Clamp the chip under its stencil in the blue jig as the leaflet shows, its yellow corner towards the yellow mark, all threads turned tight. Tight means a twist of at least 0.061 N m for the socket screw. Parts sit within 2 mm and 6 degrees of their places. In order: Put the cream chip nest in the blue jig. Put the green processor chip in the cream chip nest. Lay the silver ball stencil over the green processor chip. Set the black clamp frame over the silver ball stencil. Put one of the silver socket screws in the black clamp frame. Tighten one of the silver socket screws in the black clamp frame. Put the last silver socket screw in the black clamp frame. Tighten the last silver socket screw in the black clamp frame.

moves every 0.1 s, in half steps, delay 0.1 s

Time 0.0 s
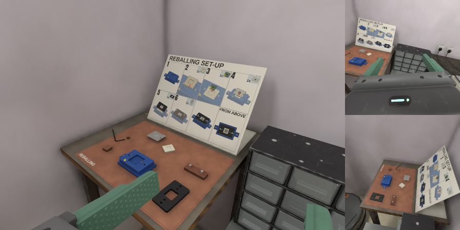C526 R508530280558517580580473447110e413449253

hold
B504497500
B514488500
B526478500
B533471500
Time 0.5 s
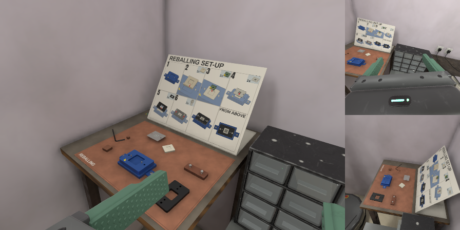C526 R512529280558517579580472447110e416449252

B534470500
B529475500
B517485499
hold
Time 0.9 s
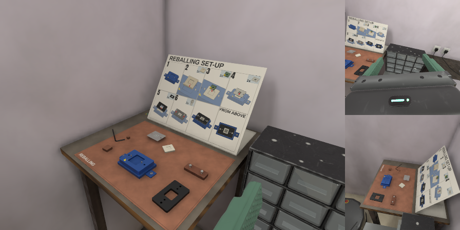C526 R532530277558517580581473447110e435449250

hold
hold
hold
hold
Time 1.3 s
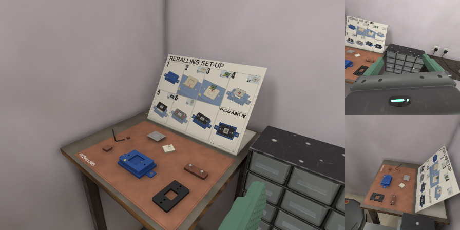C526 R531529277558517579580473447110e436449249

hold
hold
R496506512498498501500
R491514530498494504500
R484528559497488507500
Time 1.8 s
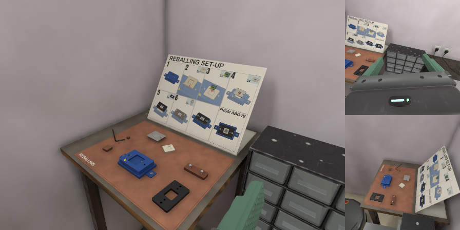C526 R531531279557518580581473448110e437449249

R476540583496482508500
R471546596493480512500
R468548600492478513460
R468548600492478510460
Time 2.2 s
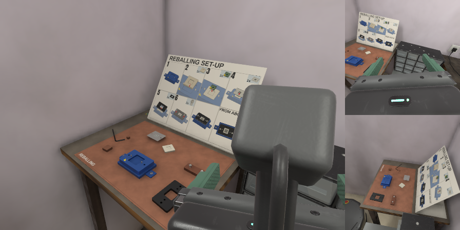C526 R525539297545525586589477460110e441449249

R470548599492478510460
R470548599491478511500
R470548599491478511500
R468548600491480508460
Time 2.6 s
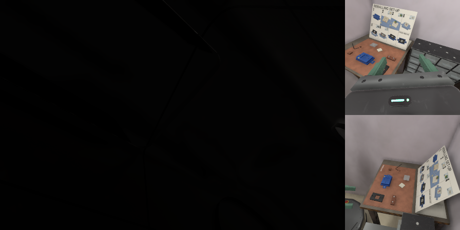C526 R519550319528534590596483477081e452450252

R470548599491480508500
R470548599491480508500
R470548599490480507500
R469546598488480508500
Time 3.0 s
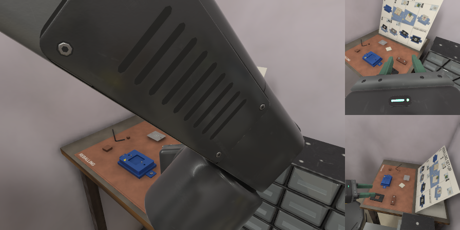C526 R513561341512541590599488493051e465454263

R471546596488480508500
R471546596490480507500
R471546596489480505500
R469546595489482505500
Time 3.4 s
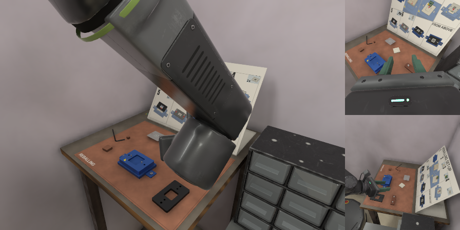C526 R506571363496549587599493509051e473460279

R469546595489482505500
R469546595488482503500
R470544592489482502500
R476538579492484503500
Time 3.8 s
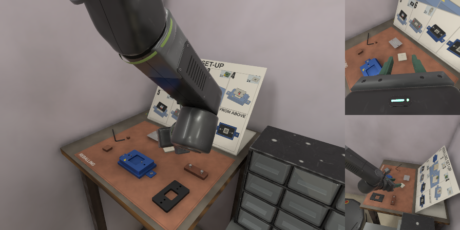C526 R500582385482557580597498523051e476468296

R481532561494488502500
R487526535496494501500
R494520513497498499500
R498508501
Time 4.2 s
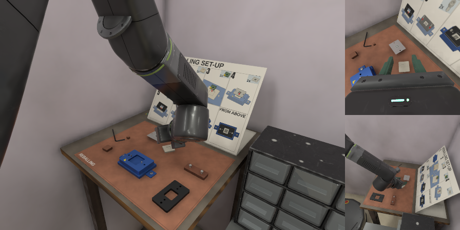C526 R496589397475560576595500531051e477476309

R499500498
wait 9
R499498496
R499496496
hold
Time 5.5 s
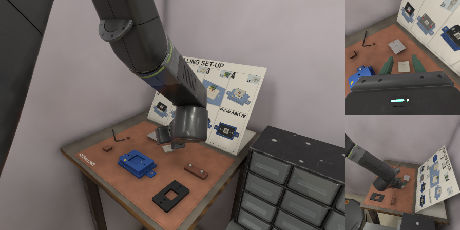C526 R496590397475560576595500531051e477477309

R499498498
hold
R499500498500500500495
R501502494
R503506493
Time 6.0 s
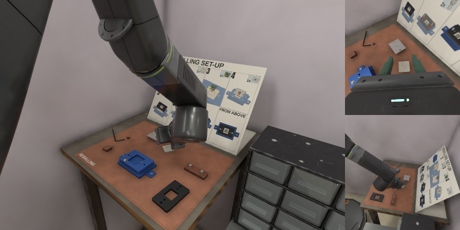C526 R496590397475560576595500531051e477477309

R503512493
R503518493
R501522494
R499524496
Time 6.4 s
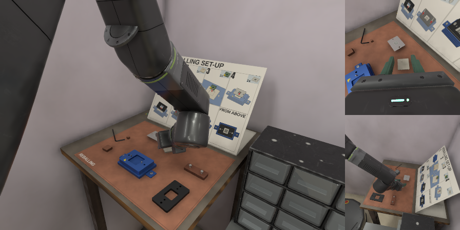C526 R497594396475560576595500531046e479478310

R499520498
R499514498
hold
R501500497
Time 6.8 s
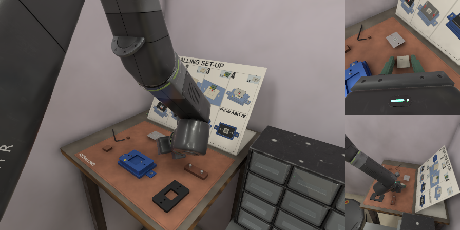C526 R497598396475560576595500531046e481481312

hold
R499498498500500500483
hold
hold
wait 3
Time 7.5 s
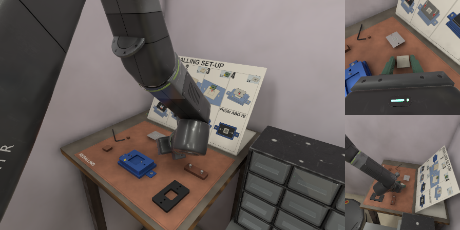C526 R497598396475560576595500531035e481481313

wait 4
R501488497
R498476497500498500500
R487458487500492500500
R472448476500482500500
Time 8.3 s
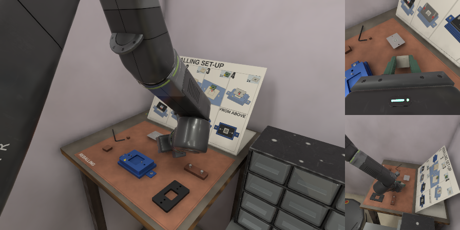C526 R497596395475560576595500531035e480480311

R452458457500470500500
R435480442500458500500
R427492438501454502500
R427498438499454503500
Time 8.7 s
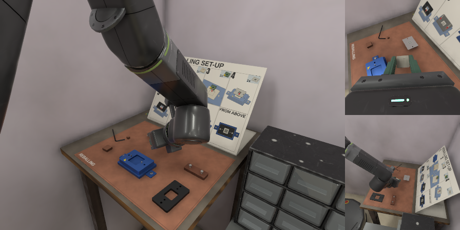C526 R487588387460561569586499551035e476474306

R436500444498460501500
R451502456500468500500
R470508472500480500500
R487512487500490500500
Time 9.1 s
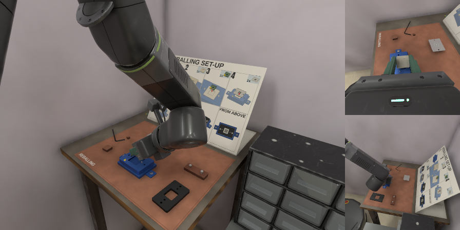C526 R473588375441561554568500574035e475473305

R497508495
hold
hold
hold
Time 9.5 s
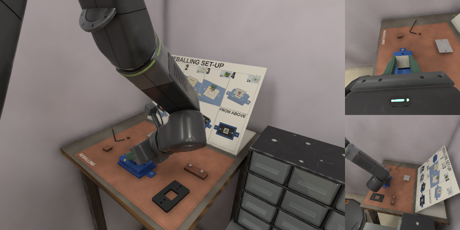C526 R472590374439561551564500577035e475474307

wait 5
R499502498499500506500
R499504498499500510500
R501506497501500509500
R499508498
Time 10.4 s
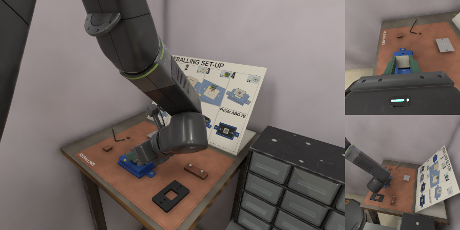C526 R472590374437559551564503576035e477475308

R499508498
R499504498
R499502498
hold
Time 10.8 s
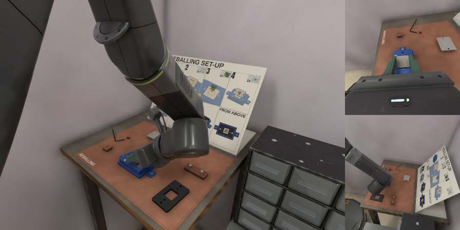C526 R472592374436557551564504576035e478477309

R501500497
hold
hold
R502498499
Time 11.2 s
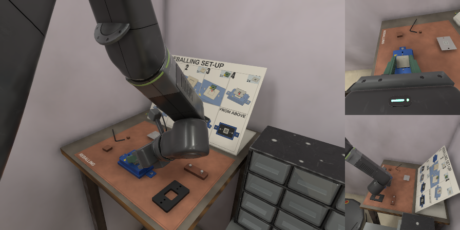C526 R472593374436557551564504576035e478477309

R502498499501500497500
R501500497500500493500
R498500497500500493500
R498500497500500493510
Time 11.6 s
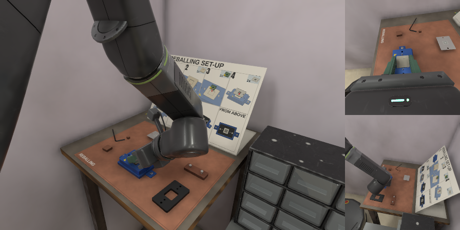C526 R472593374438559551564502577035e478477309

R499500498501500494508
hold
hold
hold
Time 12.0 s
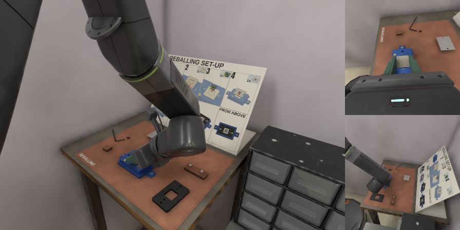C526 R472593374439561551564500577043e476476308

hold
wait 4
R500486500
R498474508503504501500
R496472541508518497500
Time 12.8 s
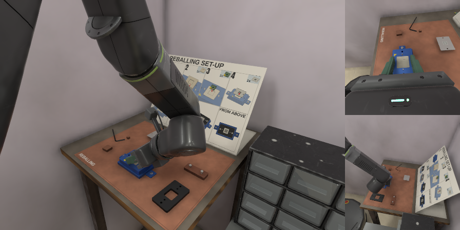C526 R472592374439561551564500576043e476475308

R496478577511534495479
R493488598513542494500
R494496607513546491500
R495498609512546492500
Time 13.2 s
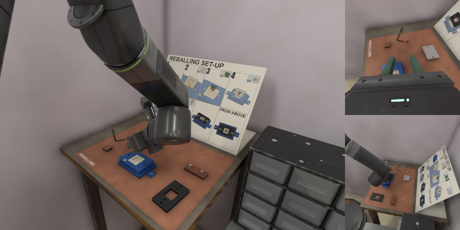C526 R471588389454558567579493561043e471473308

R496498606508546494500
R496498606508546497500
R495498604508544497500
R495498602504544499500
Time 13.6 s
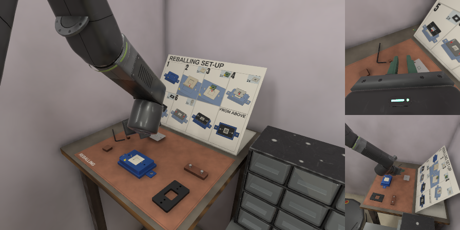C526 R471588414482554582594486530022e463477316

R497498603504544502500
R497496603505544504500
R497496603504544507500
R497496603502544511500
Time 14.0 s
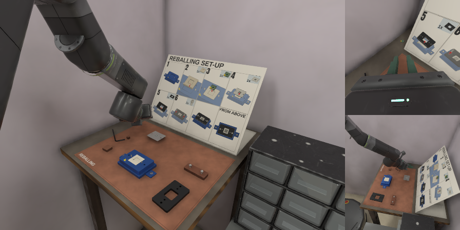C526 R470588436509552585599487497022e456484327

R499498599502542513500
R499506582502534513500
R495512561503526512500
R498516533503514508500
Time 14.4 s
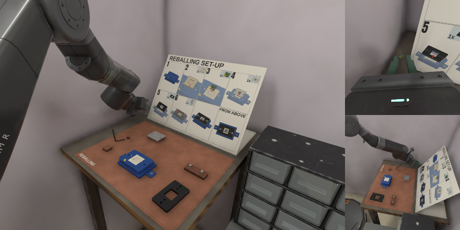C526 R469589457529553580595496468022e452497338

R499516510
R502510499
hold
R499498498500502500500
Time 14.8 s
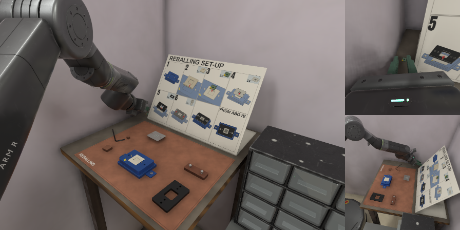C526 R469592462532553578593500462022e451503341

hold
hold
hold
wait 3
R506500508500498500500
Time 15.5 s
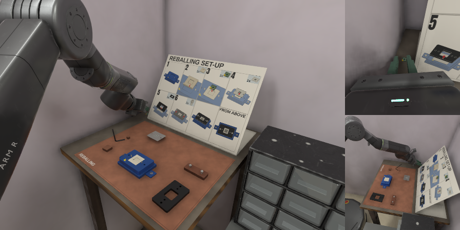C526 R469592462533553578592500461022e450503342

R511502517
R513508516502498499500
R508512512
R504514507500498500500
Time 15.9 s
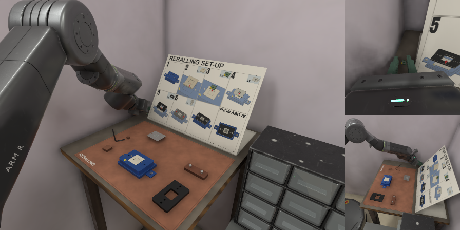C526 R471594465532553578593500462022e452506343

R503514501
R502512499
R499508498
R499504498
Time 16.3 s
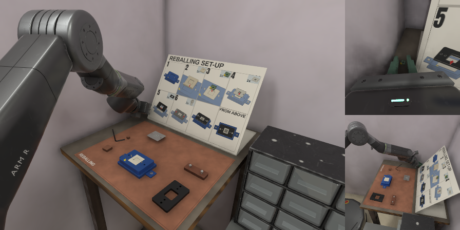C526 R472597466531553579593500463022e453509345

R499502498
R499502498
R499504496
R499504496
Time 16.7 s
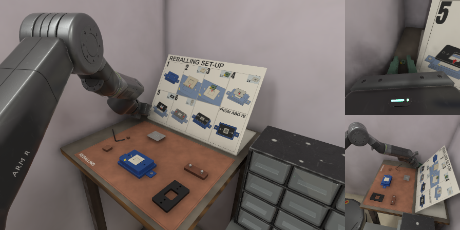C526 R472598467531553579593500463022e453510345

R501506497
R501508497
hold
hold
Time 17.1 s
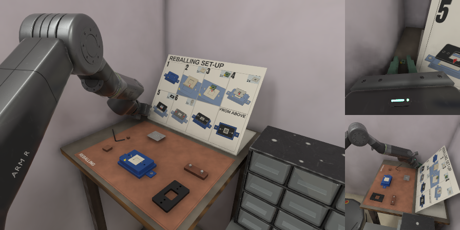C526 R472599467531553579593500463022e453510345

R501508497498500501489
hold
hold
hold
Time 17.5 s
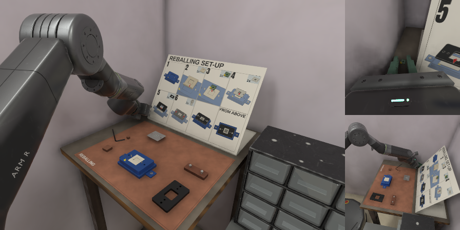C526 R472599467531553579593500463022e453510345

hold
R499510496
hold
hold
R499510496
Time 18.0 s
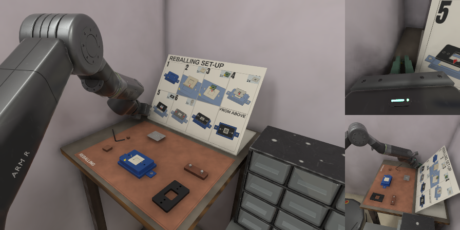C526 R472598467531552579593500463011e453510345

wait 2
R499506496
R499502496
R499498496
R499496496
R499492496500500500500
